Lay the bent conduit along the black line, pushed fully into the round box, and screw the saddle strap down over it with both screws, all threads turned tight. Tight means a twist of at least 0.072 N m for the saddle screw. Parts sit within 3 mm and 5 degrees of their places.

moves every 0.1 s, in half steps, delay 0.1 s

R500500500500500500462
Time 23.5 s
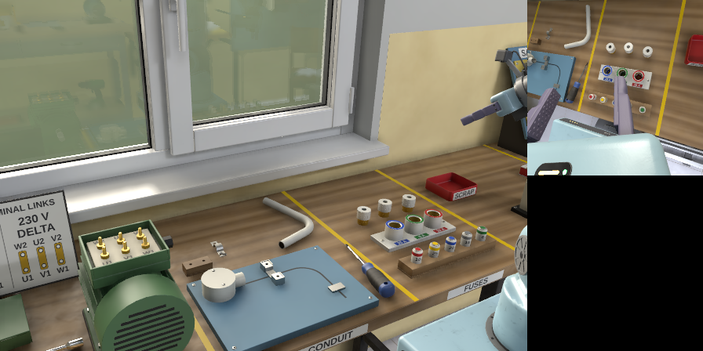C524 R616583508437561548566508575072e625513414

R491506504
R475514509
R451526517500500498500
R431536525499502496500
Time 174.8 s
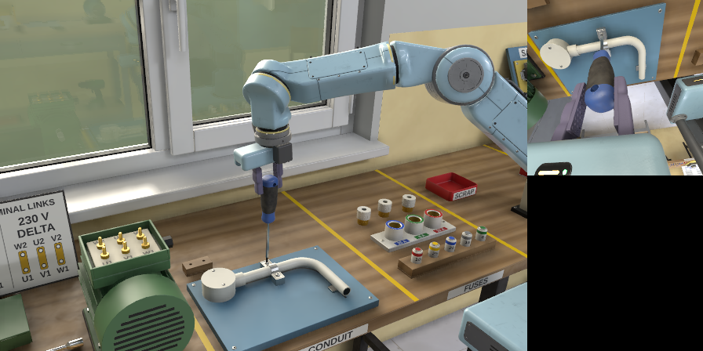C524 R509610474508600501595492532032e586550466

R503506488500576500500e498496481
R497500503500472500500e500502508
R498500510500442500500
R498500508
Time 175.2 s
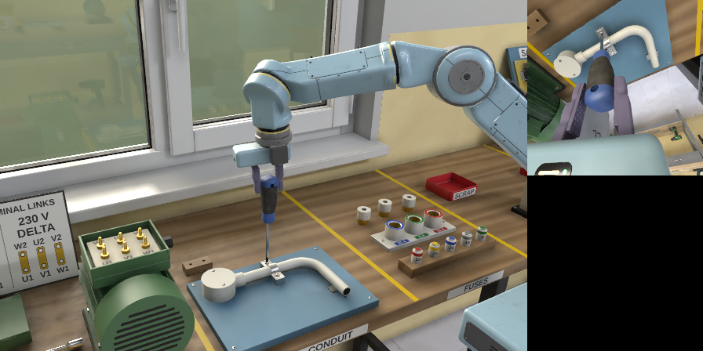C524 R509610475508600501594492534032e586550466

hold
hold
R500502500500512500500
R499504498502524500500
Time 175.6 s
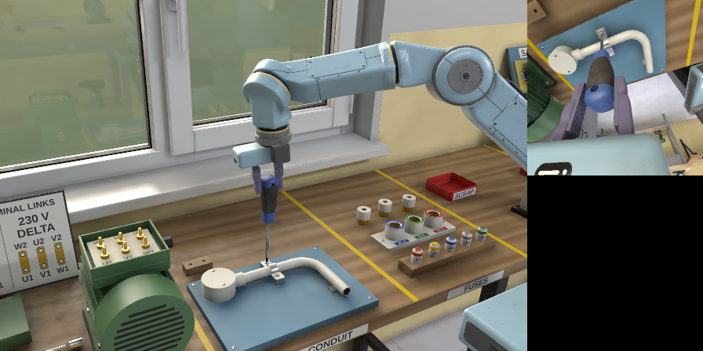C524 R509610474508600501595492530032e586550466

R499504498502520500500
hold
hold
R499504498500514500500
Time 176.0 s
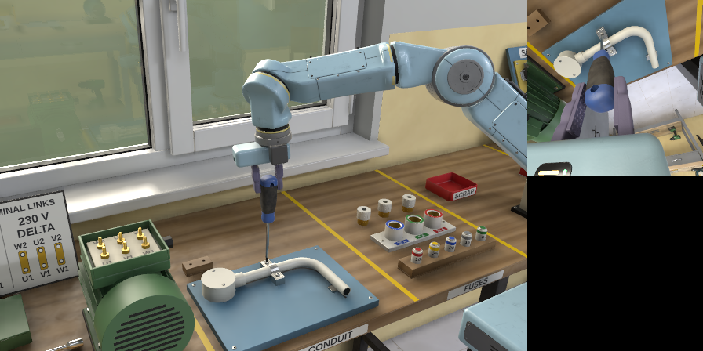C524 R509610474508600501597492523032e585550465

R499504498500524500500
R500504498502518500500
hold
hold
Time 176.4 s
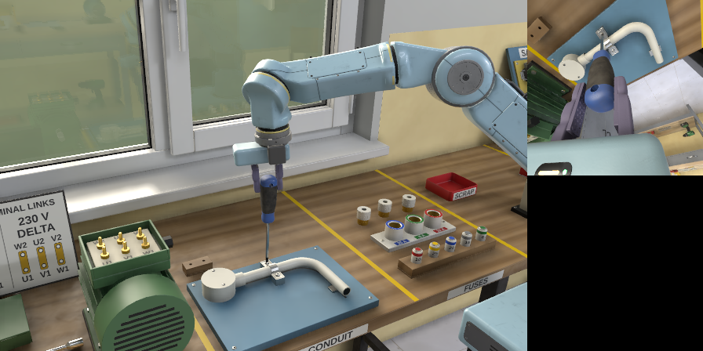C524 R509610474508600500599492514032e585550465

hold
R500490500502496500500
R504476499505490503500
R523470497519486508500
R544476496531486515500
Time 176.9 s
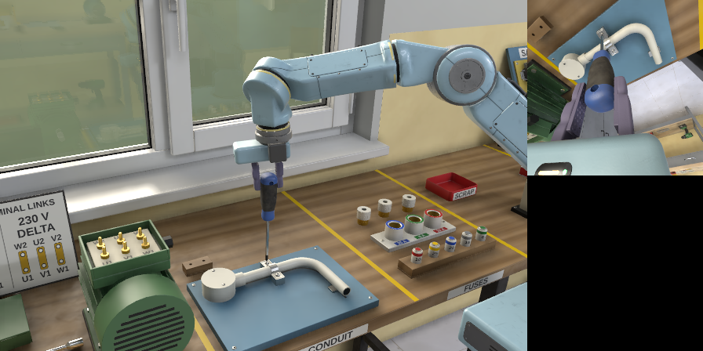C524 R511606474505600507598493519032e589545463

R555488494539486519500
R559500495543484520500
R561512494545484519500
R565518495547486517500
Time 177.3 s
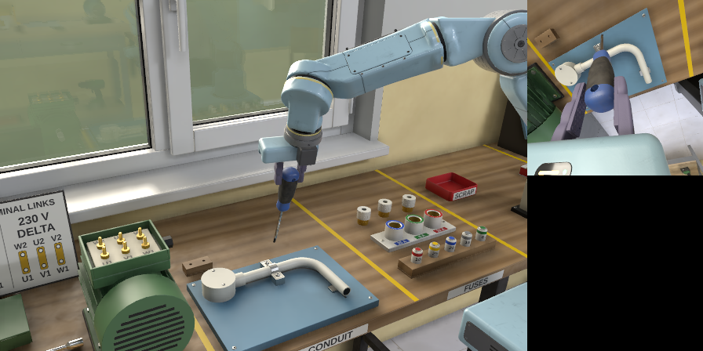C524 R522605473491594533596500528032e606529453

R566524491545488517500
R566530489545488517500
R566536491546490515500
R566540491544492514500
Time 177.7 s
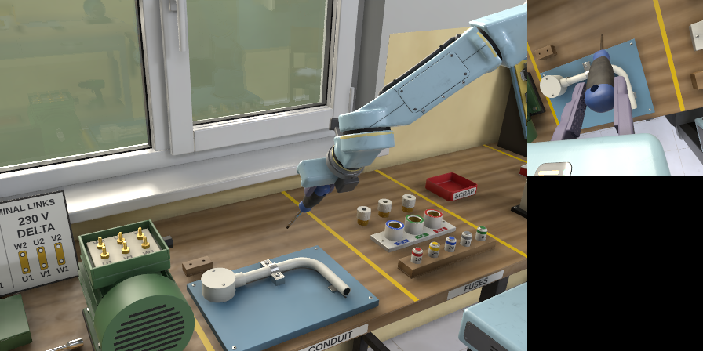C524 R537611471475575561593500538032e615524442

R564544490542494516500
R564546488542496516500
R560552487542498516500
R560556489539498517500
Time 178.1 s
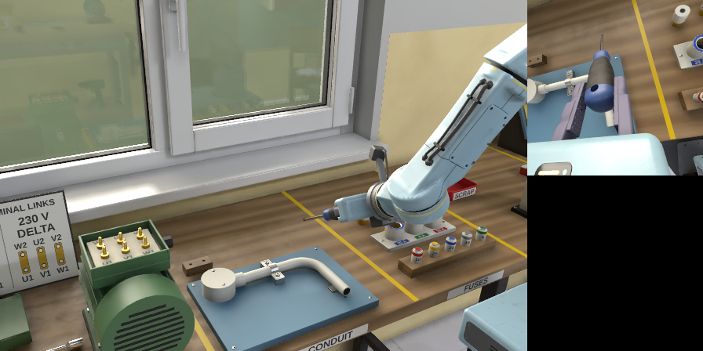C524 R551621469465549580591498541032e609527431

R558562489535498518500
R558566489533500518500
R554572488531500515500
R550574489527500515500
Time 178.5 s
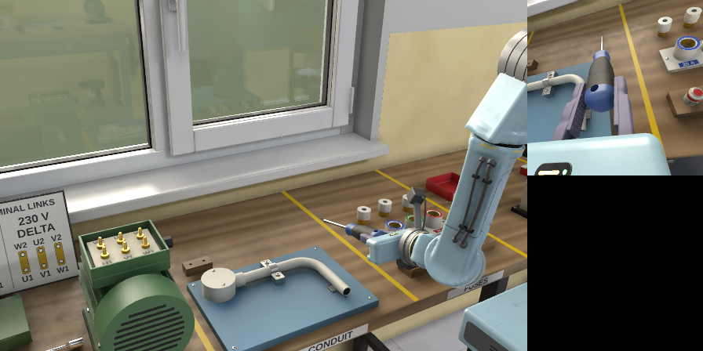C524 R564634466459522589591499542032e591545416

R541576491522500511500
R530576495515500508500
R519564496509502506500
R509548498
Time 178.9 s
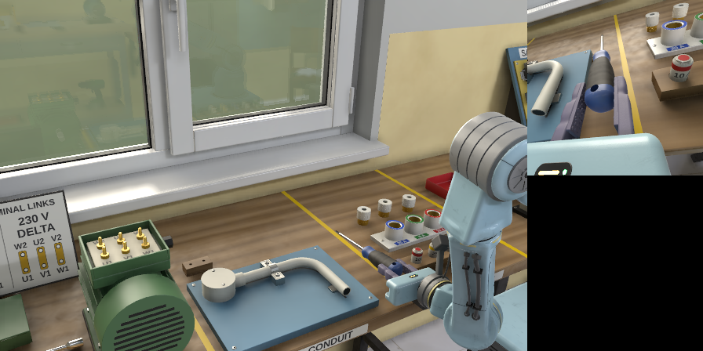C524 R572650465458506590591500542032e577571404

R502530500
R500518502
R500510500
hold
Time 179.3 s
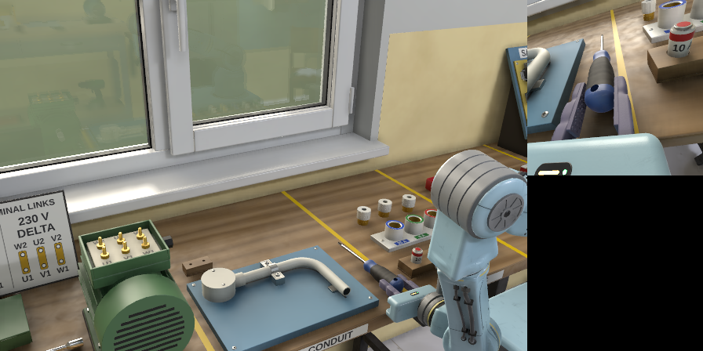C524 R572657465458505591591500542032e575576403

hold
hold
R500500500500500500514
hold
hold
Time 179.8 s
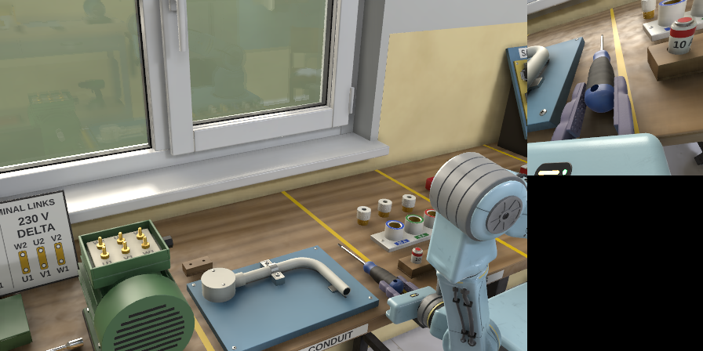C524 R572657464459505591591500542042e575576403

hold
R502500500
R504500501
R505492497
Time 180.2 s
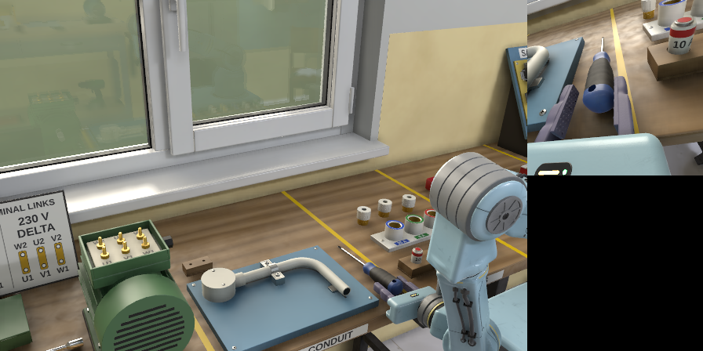C524 R573657465459505591591500542046e574576403

R507476489e512472503
R505454487497500497500
R498432491489500493500
R489422502481500492500
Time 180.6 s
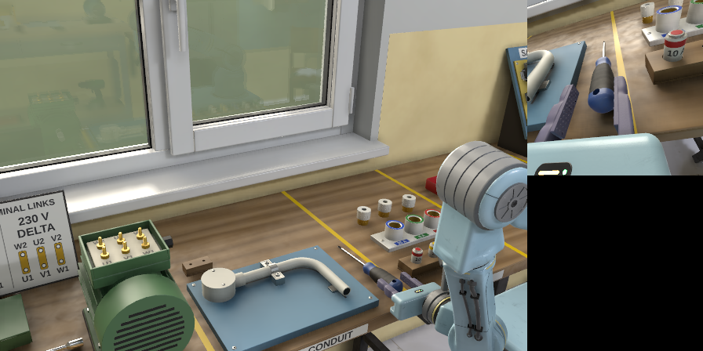C524 R573647462459509591591499542046e581563406

R480428514476500490500
R474438523470500487500
R467448527463500483500
R462454532457500480500
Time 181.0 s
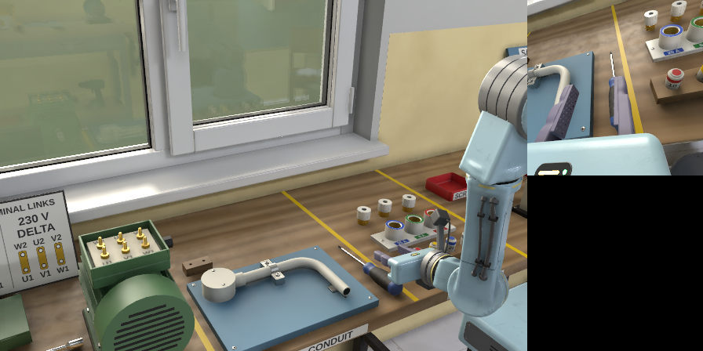C524 R569635466460529587591500542046e598536425

R462466532457498480500
R467476527461498483500
R473484520470498487500
R483490512481500492500
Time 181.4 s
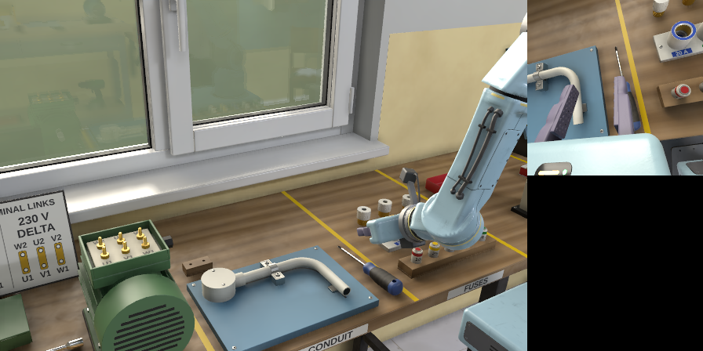C524 R561628472466560572591500542046e614524439

R490496506491500496500
hold
hold
hold
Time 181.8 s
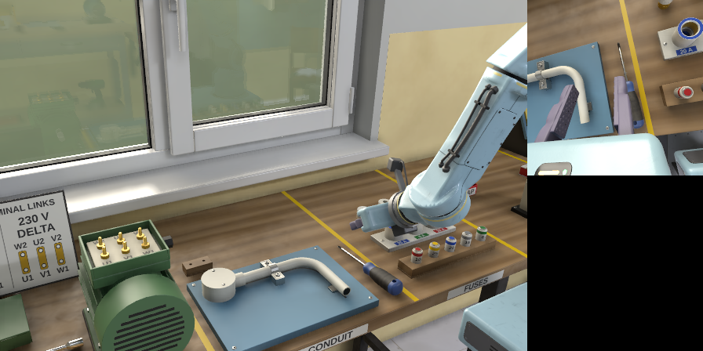C524 R560627473468564570591500542046e615523440

hold
hold
hold
hold
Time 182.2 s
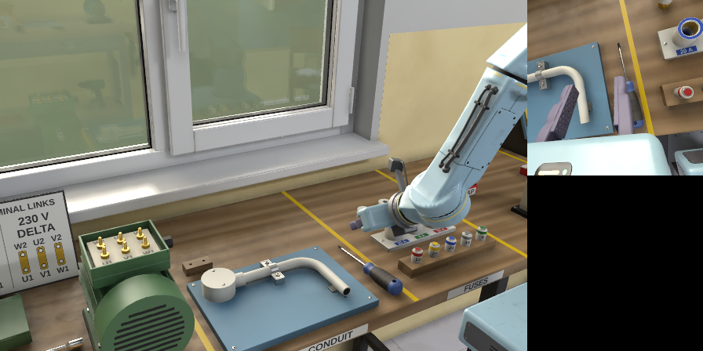C524 R560628473468564570591500542046e615523440

hold
hold
hold
hold
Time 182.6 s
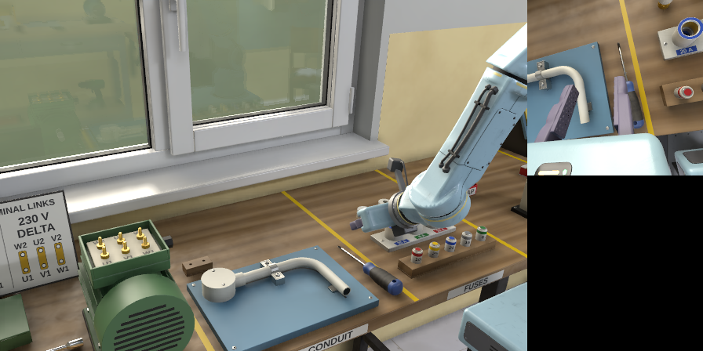C524 R560628473468564570591500542046e615523440

done
